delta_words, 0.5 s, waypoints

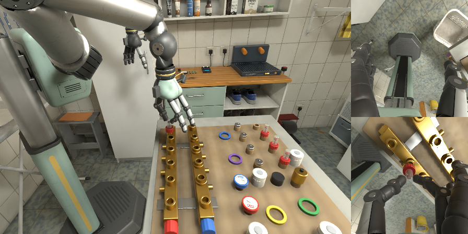R -37 321 523, 0 100 0, 81 0 -59, 10, tips 0 -15 144, 23 80 145, 0 13 146, -23 80 145. L -219 243 970, 0 100 0, 72 0 -70, 126, tips 0 76 145, 23 -74 147, 0 -74 147, -23 -74 147. Base. Camera 482, -2 52 85, 100 4 0

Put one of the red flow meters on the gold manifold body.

R right 1 down 12 near 2 ccw 2 close 10t500513494i500500500m500480491r500500500 L right 0 tipaway 0 B500500500
